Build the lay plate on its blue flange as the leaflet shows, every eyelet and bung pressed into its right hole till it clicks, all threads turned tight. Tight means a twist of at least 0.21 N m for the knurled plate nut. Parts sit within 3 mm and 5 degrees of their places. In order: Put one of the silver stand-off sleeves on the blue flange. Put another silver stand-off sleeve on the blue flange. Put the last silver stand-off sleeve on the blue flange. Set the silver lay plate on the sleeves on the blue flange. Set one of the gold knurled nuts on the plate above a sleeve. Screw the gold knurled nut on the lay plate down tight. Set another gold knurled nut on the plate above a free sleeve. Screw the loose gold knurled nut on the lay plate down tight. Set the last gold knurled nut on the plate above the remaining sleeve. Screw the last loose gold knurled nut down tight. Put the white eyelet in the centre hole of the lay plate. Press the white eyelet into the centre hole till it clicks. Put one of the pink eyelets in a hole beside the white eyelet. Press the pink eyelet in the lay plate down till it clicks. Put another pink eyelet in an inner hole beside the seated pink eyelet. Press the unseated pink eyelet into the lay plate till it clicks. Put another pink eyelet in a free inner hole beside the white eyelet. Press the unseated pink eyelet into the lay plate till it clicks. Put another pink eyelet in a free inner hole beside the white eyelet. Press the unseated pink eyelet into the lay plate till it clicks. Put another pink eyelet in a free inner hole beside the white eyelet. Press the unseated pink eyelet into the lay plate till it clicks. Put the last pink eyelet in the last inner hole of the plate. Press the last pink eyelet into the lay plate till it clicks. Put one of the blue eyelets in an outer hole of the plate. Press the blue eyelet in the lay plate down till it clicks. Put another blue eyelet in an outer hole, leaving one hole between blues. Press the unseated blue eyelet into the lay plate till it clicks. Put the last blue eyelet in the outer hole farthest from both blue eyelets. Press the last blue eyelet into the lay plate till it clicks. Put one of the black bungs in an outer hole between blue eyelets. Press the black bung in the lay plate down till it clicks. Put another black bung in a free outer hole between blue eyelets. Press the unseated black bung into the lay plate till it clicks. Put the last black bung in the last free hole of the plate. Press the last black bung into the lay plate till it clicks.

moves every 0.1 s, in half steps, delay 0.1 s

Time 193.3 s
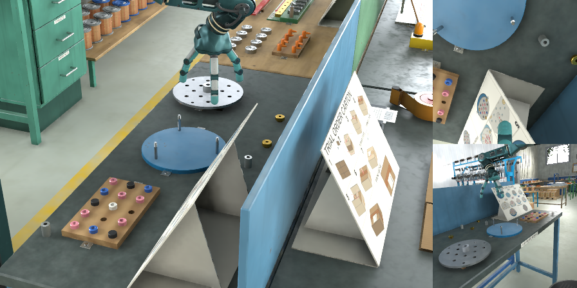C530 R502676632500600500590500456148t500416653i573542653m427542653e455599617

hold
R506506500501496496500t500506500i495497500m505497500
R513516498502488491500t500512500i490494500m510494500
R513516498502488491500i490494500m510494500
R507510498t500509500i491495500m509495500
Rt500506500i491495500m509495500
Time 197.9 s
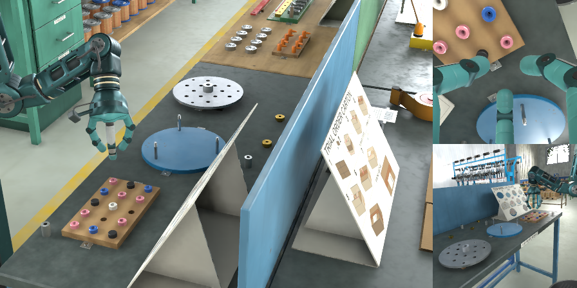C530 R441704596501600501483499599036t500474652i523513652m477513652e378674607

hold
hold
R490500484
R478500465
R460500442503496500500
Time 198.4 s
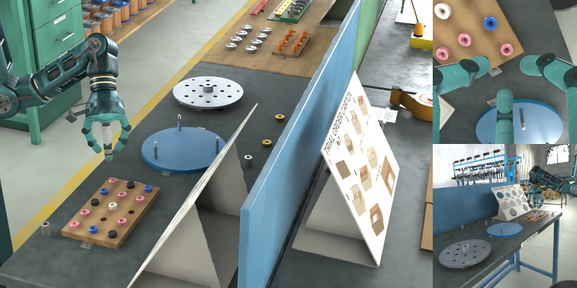C530 R439704594500600500483500598036t500474652i523513652m477513652e377674607

R449500424504494501500
R443500413504492501500
R443500413504492501500
R441500412504494501500
R443502413504494501500
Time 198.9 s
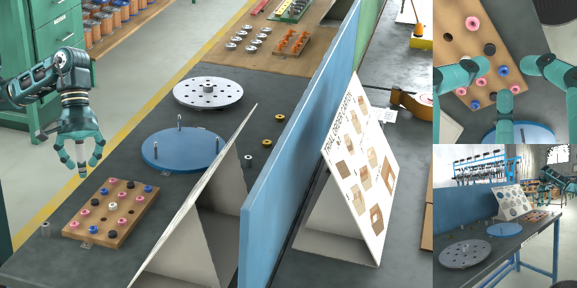C530 R425704574499600505477495597036t500474652i523513652m477513652e366675608

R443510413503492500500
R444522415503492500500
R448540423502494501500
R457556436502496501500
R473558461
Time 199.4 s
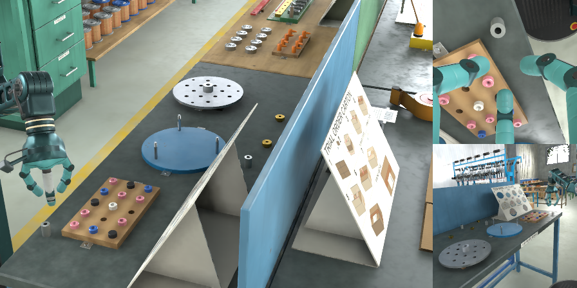C530 R411710553499600509471491595036t500474652i523513652m477513652e366674611

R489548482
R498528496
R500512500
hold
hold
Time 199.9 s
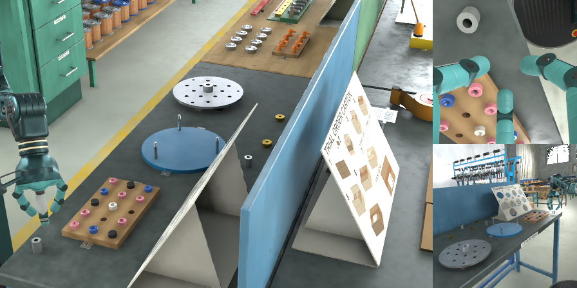C530 R409718549498600509471491595036t500474652i523513652m477513652e366674612

R499498489497510500500
R497498479496520502500
R497500473496530502500
R498500472494534500500
R498498472494536500500
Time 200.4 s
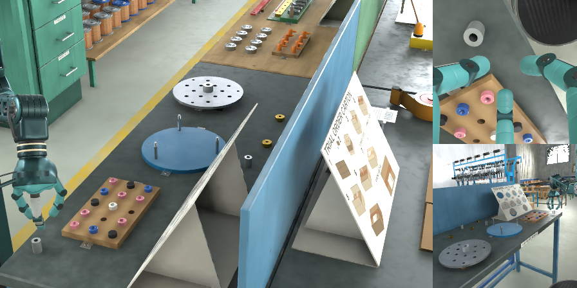C530 R408718545499600506486494599036t500474652i523513652m477513652e368674611

R497498473493536502500
R495498472492536501500
R495500472494536500500
R496498470496528499500
R498500472497516500500
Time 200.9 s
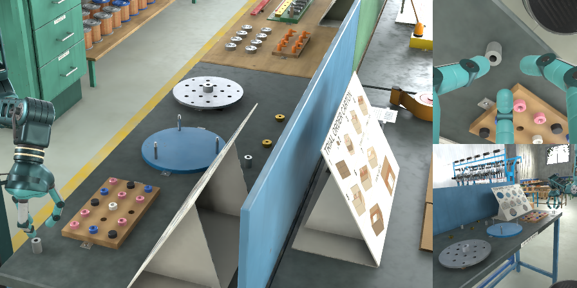C530 R408718538500600501518499598036t500474652i523513652m477513652e371675606

R500500482497506500500
R500500494
R499498502500500500500
hold
R500500500
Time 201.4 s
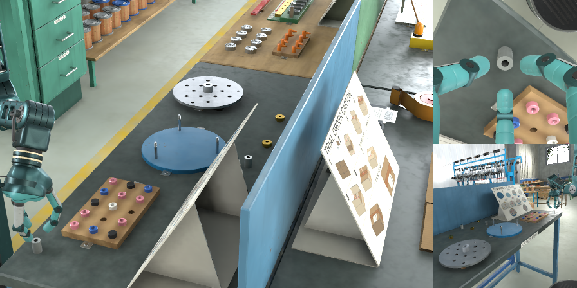C530 R407718535500600500522500597036t500474652i523513652m477513652e373675604

R501504498
R501518498
R500534500
R499542502
R499540502
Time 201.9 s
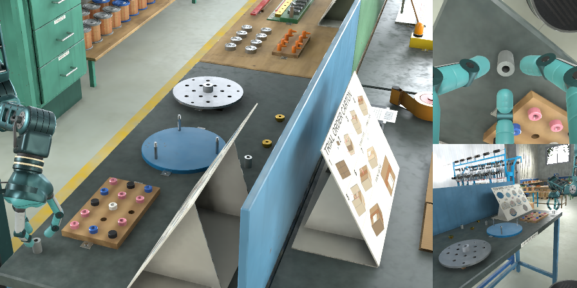C530 R407721534500600500522500597036t500474652i523513652m477513652e373675604

R500524500
R500510500
hold
hold
R500498500t500502500i498499500m502499500
Rt500505500i496498500m504498500
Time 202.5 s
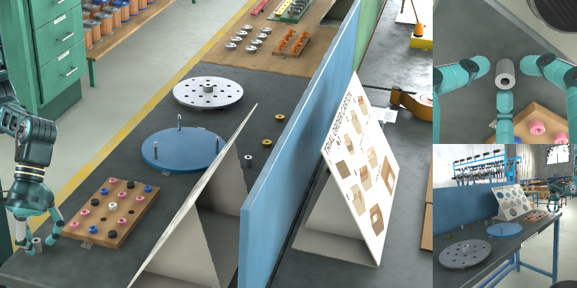C530 R407727535500600500522500597036t500474652i523513652m477513652e372675605

hold
Rt500504500i496497500m504497500
Rt500504500i496497500m504497500
Rt500504500i496498500m504498500
Rt500504500i496497500m504497500
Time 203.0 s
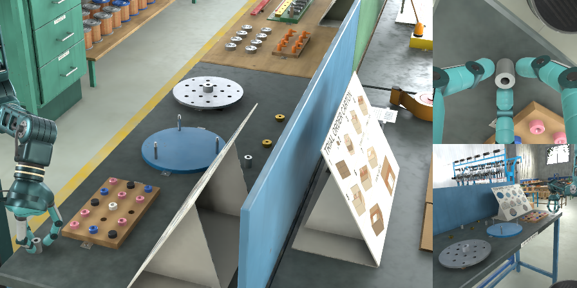C530 R407726535500600500522500597025t500480652i518510653m482510653e372675605

Rt500504500i496497500m504497500
Rt500504500i496497500m504497500
Rt500502500i499500500m501500500
Rt500503498i494497497m506497497
Rt500507496i489494494m511494494
R500498500t500510494i485492491m515492491
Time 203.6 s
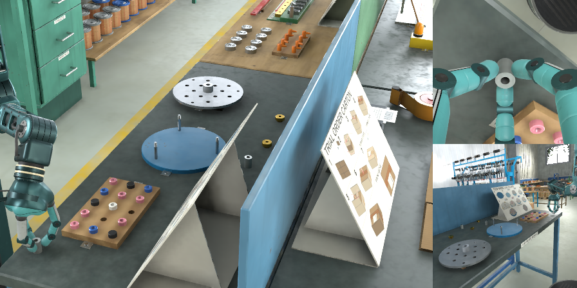C530 R407726535500600500522500597017t500484653i514508653m485508653e372675605

R500480500t500510495i486492492m514492492
R502456501
R508430512500492500500
R518416529500484500500
R532424554500476500500
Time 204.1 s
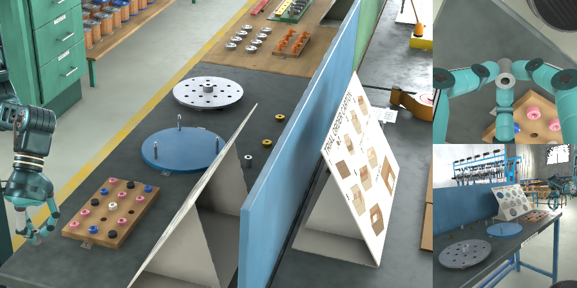C530 R408718535500600500521500598014t500485651i513508652m487508652e372675604

R544444575502474501500
R553466588502472501500
R558482592500472500500
R559494594501472498500
R559498594503474500500
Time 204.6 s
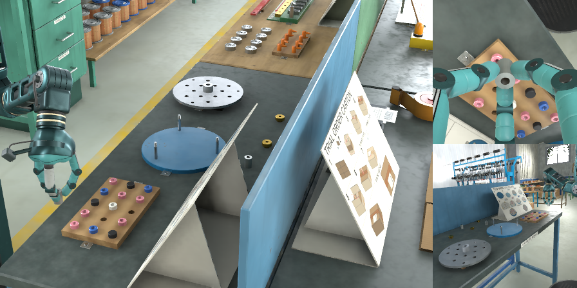C530 R419705554500600499498501600014t500485651i513508652m487508652e370675607

R558500595503474500500
R558502595501472498500
R559502594501472498500
R561502595503474500500
R561500595503474500500
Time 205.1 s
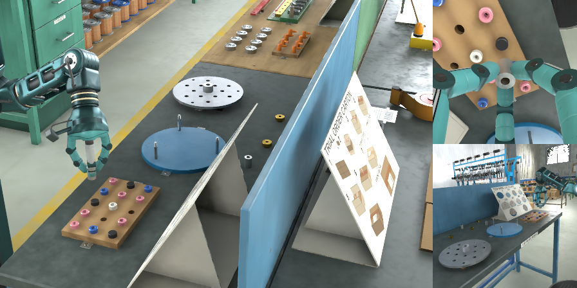C530 R434705578500600499474501596014t500485651i513508652m487508652e370675607

R561502595503472500500
R561500595501472498500
R559500596500474500500
R559500596500474500500
R561500595503478500500
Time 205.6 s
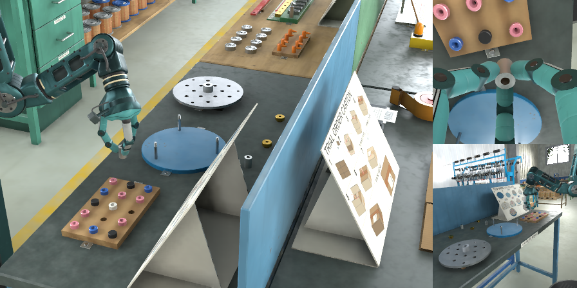C530 R449705603500600499452501588014t500485651i513508652m487508652e381674608

R559500594503486500500
R556500588
R543500572
R532500552
R516498527
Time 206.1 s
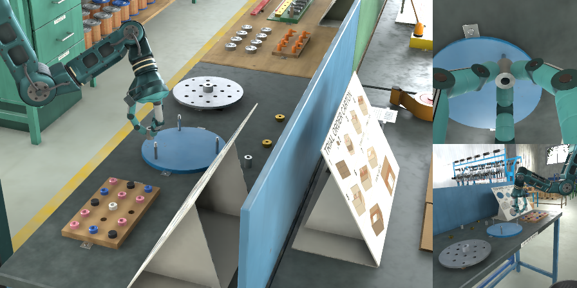C530 R463705625499600500442500582014t500485651i513508652m487508652e395670617

hold
hold
hold
hold
hold
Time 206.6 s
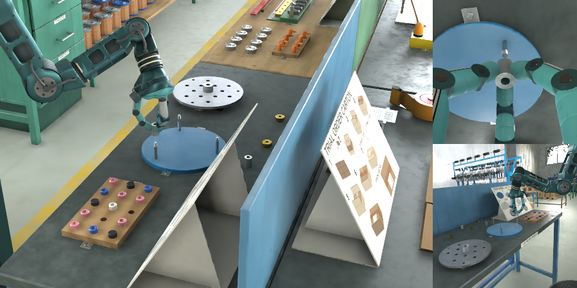C530 R465705629500600500443500582014t500485651i513508652m487508652e398669619

R500514497
R498526496502500501500
R498530496
R500526500
R500522500
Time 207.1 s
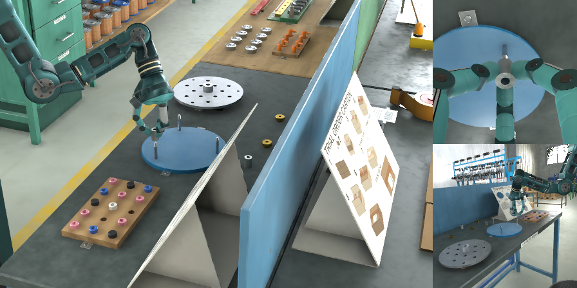C530 R465709628499600501443499582014t500485651i513508652m487508652e397670618

R500518500
R500510500
R500504500
hold
hold
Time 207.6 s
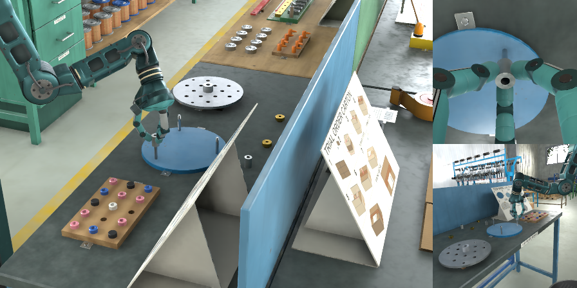C530 R465713628499600501443499582014t500485651i513508652m487508652e396670617

R500514500
R500528500
R500538500
R500538500
R500534500
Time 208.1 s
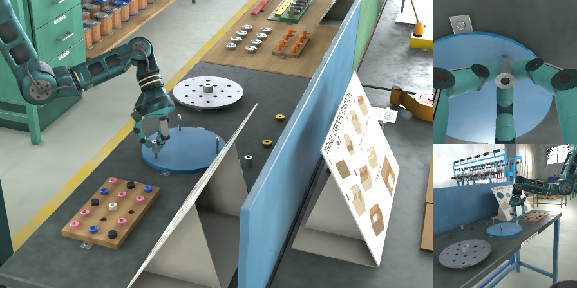C530 R465719629499600501443499582014t500485651i513508652m487508652e395670617

R498528499
R500516500500500500500
hold
hold
hold
Rt500504498i493495496m506496497
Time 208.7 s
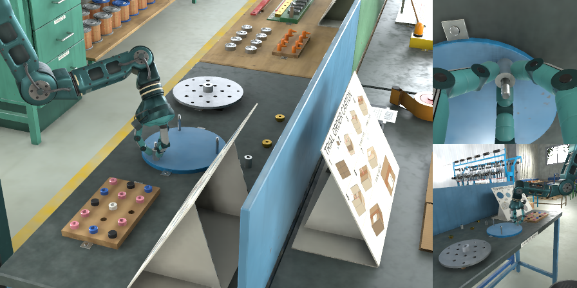C530 R465724629499600501443499582015t500484652i514508652m487508652e395671617

Rt500499500i499500500m501500500
Ri501500500m499500500
R500496500t500499500i501501500m499501500
R500480500500502500500t500498500i502501500m498501500
R500458500500506500500t500497500i502501500m498501500
R500436500500514500500t500492500i508504500m493504500
R501424493500520500500m493504500
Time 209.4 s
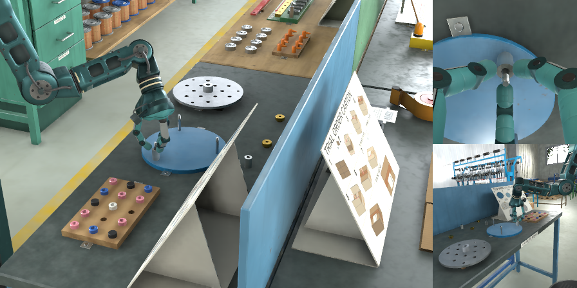C530 R465718629499600501445499584021t500481652i516509653m484509653e395670617

R510428464499526502500
R519442429499532502500t500497501
R524466402498534499500
R528486392498532499500
R529498387498528499500
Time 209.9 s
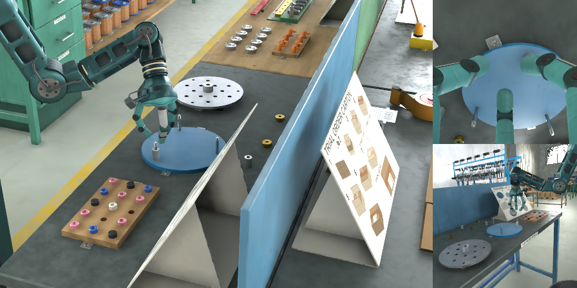C530 R469704613500600500468500595036t500474653i523513653m478513653e402668616

R528500392500524500500
R521500412500516500500
R517498438
R508500467
hold
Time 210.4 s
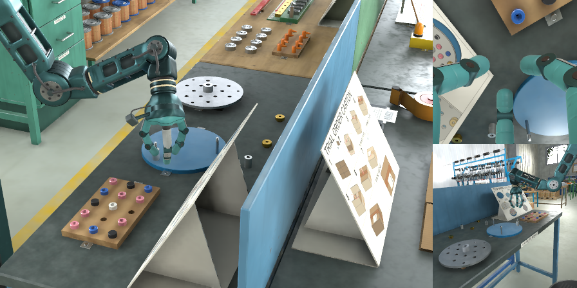C530 R474703591500600501483499598036t500473653i523513653m477513653e408666608

hold
hold
B501500501
B505500507
B513500520
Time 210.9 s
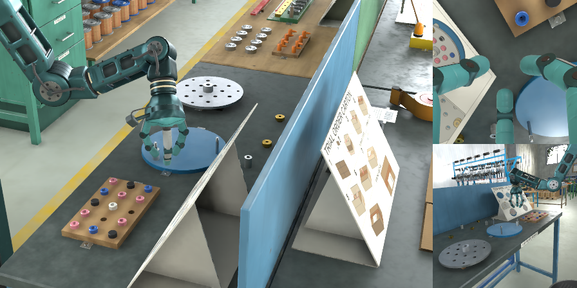C530 R474703591500600500482500598036t500473653i523513653m477513653e408666607

B524501536
R506502502 B534502550
R509504502499500502500 B542502561
B547503568
B551503574
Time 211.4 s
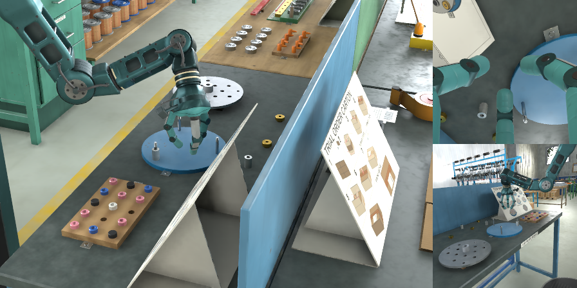C530 R491703605500600500467500594036t500473653i523513653m477513653e421666610

B552504577
B552504576
B549504572
B544503564
B537502554
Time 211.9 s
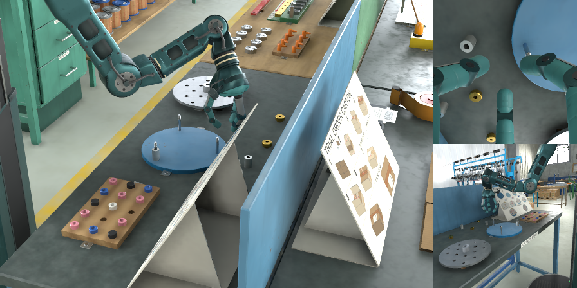C530 R514704634500600500443500582036t500473653i523513653m477513653e445666620

B529502541
B520501528
R494496498 B510501513
R495498496
hold
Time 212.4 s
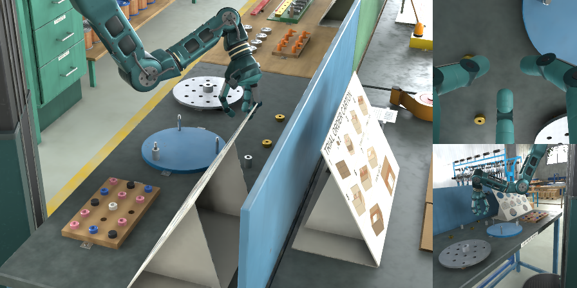C530 R522704648500600500434500575036t500473653i523513653m477513653e456666628

hold
hold
hold
R503500500
hold
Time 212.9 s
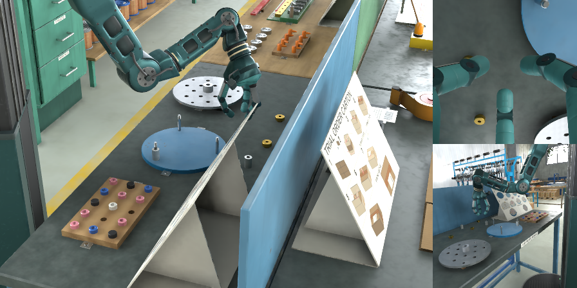C530 R521704647500600500434500575036t500473653i523513653m477513653e456666628

hold
hold
hold
R504500480500504500500 B500500500
R511500457500508500500
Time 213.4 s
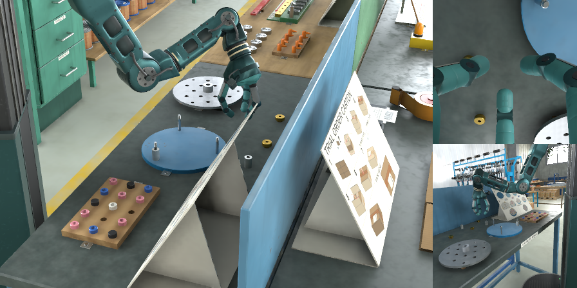C530 R521703647500600500434500575036t500473653i523513653m477513653e456666628

R516502427500514500500
R518510409500520500500
R517536414500524500500
R515562434500524500500
R509568463500516500500
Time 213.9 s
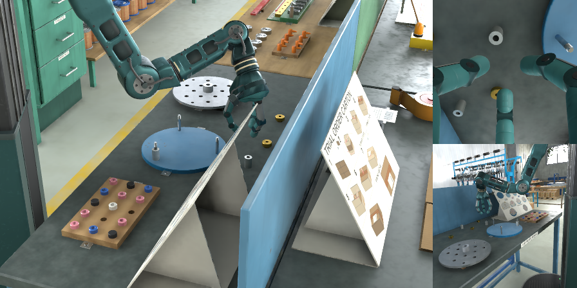C530 R525708628500600500447500585036t500473653i523513653m477513653e457667621

R502556486
R498532499498502499500
hold
hold
hold
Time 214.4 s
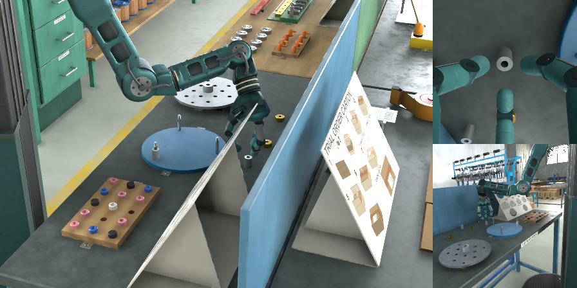C530 R526718625500600500452500588036t500473653i523513653m477513653e456668619

R501516498
R501534498
R500542500
R500538500
R500524500
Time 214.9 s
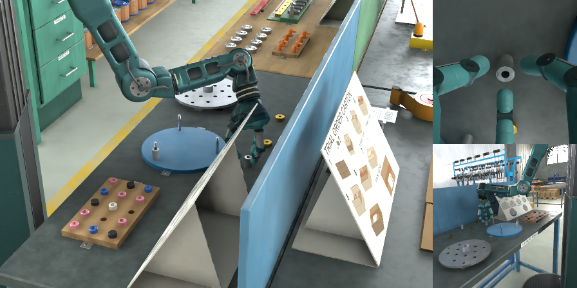C530 R526724625500600500452500588036t500473653i523513653m477513653e455668619

hold
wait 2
Rt500506500i495497500m505497500
hold
Rt500506500
Rt500506500i495497500m505497500
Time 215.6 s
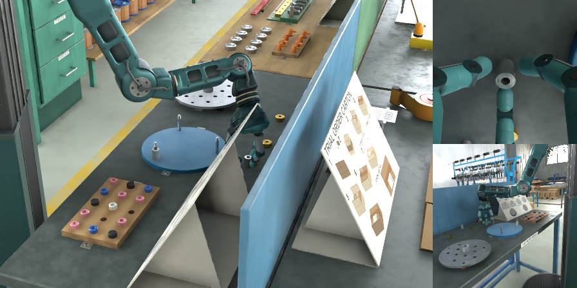C530 R526726625500600500452500588029t500478653i520512653m480511653e455668619

Rt500506500i495497500m505497500
Rt500506500i495497500m505497500
Rt500506500i495497500m505497500
Rt500502499i498499499m502499499
Rt500506497i493496496m507496496
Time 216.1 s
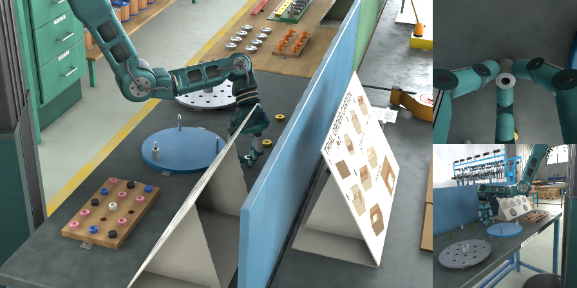C530 R526726625500600500452500588016t500485654i515509654m485508654e455668619

Rt500509494i488493492m512493492
Rt500512494i485492491m515491491
Ri486492492
R500490500t500510495i487493493
R500470500m514492492
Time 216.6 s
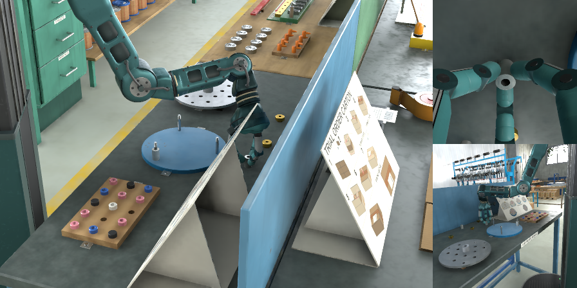C530 R526726625500600500452500588014t500486652i513508652m486508652e455668619

R496448505500490500500
R488428511500478500500
R473424525500468500500
R457434537500464500500
R444452549500462500500
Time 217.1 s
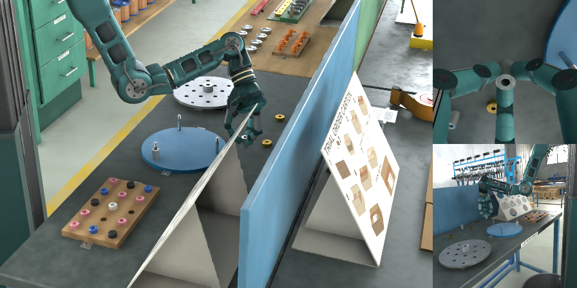C530 R523711628500600500438500579014t500486652i513508652m486508652e453669618

R435468557502462501500
R433482561502464501500
R432492563499464502500
R431498562499464502500
R431498562502464501500
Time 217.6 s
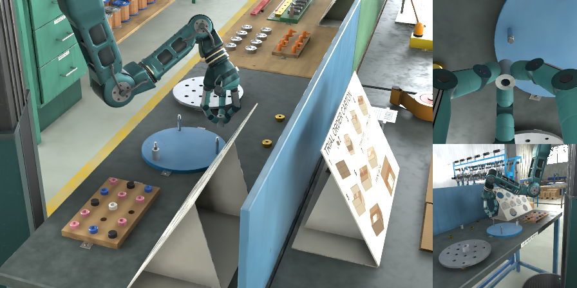C530 R506705643500600499416501554014t500486652i513508652m486508652e441672619

R431500562502464501500
R432500563502462501500
R431500564502468501500
R429500563502478501500
R436500558500488500500
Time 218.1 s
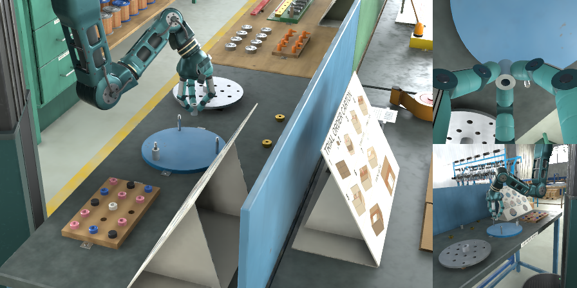C530 R488705659500600500403500526014t500486652i513508652m486508652e433674617

R451500545
R469500529
R487500512
R497500503502500501500
Ri487494493
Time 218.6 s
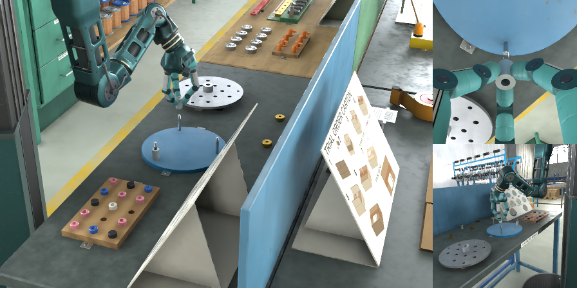C530 R478705668501600500403501523014t500486652i513508652m486508652e431674619

Ri487494493
R500506497502500501500i487494493
R500518497504500501500i487494493m515491491
R500528497i487494493
R500528497i487494493
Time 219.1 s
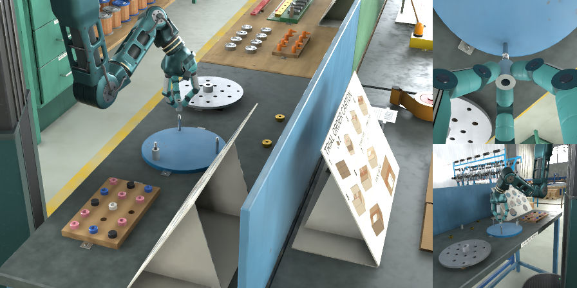C530 R478707668500600502403499523014t500486652i513508652m486508652e430674618

R500524497i487494493m514492492
R500520500i487494493
R500514503i487494493
R499512502i487494493
Ri487494494
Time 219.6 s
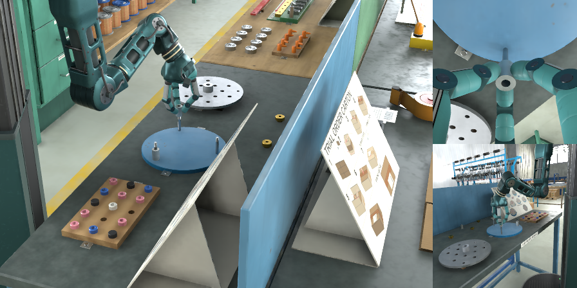C530 R478711667500600502403500523013t500486652i513508652m486508652e429674616

Ri487494494
Ri487495494
R500502500i487494494
R500488500i487495494
R502474501i487495494
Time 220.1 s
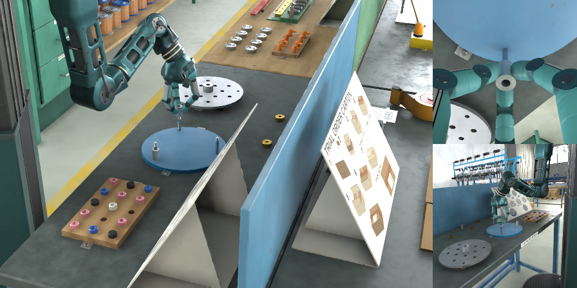C530 R478711667500600502403499523014t500486652i514508652m486508652e429674616

R500462503i486495493
R500466500i486495493
Ri486495493
Ri486495493
Ri486495493
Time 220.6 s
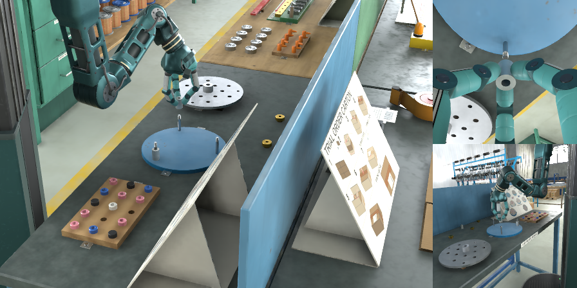C530 R478705667500600502403499523014t500486652i513508652m486508652e430674618

Ri486495493
R499506502i486495493
R499518502i486495493
R499528502498500499500i486495493
R500530500i486495493
R500526500i486495494
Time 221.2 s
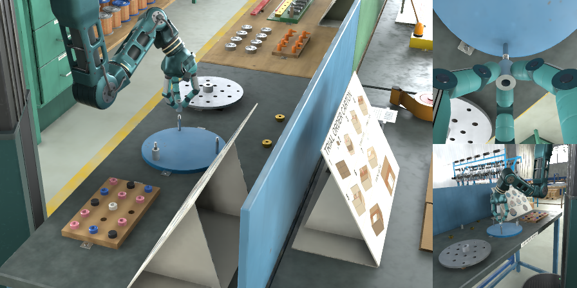C530 R478708668500600502403500523014t500486652i513508652m486508652e430674617

R500522500i486495494
R500514500i486495494
R500506500i486495493
Ri486495493
Ri486495493
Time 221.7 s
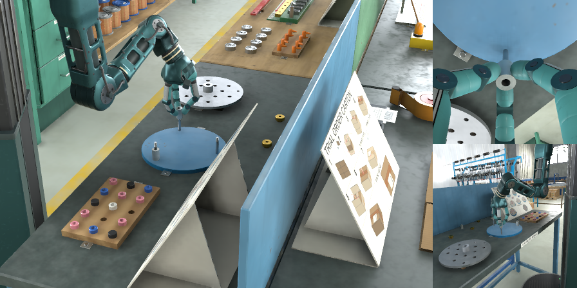C530 R478713668500600501403500523014t500486652i513508652m486508652e429674616

Ri486495493
R500506500t499509496i486495493
R500520500t499509496i486495493
R500534500i486495493
R498540499i486496493
R500536500t499510495i486496493
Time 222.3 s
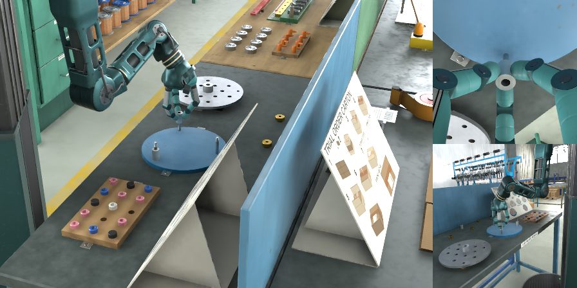C530 R479718668500600501403500523014t500486652i513508652m486508652e429674616

R500532500t499510495i486496493
R500522500i486496493
Ri486496493
R500502500i486496493
Ri486496493
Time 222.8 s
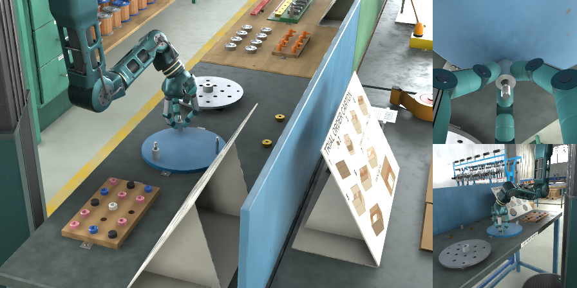C530 R478724668500600501403500523014t500486652i513508652m486508652e428674614

Rt499509496i486496493
Rt500505498i493498497m508496496
R500498500t500501500i499500500m501500500
Rt500499500i501500500m499500500
Rt500498500i501501500m499501500
R500490500t500498499i502501499m499501499
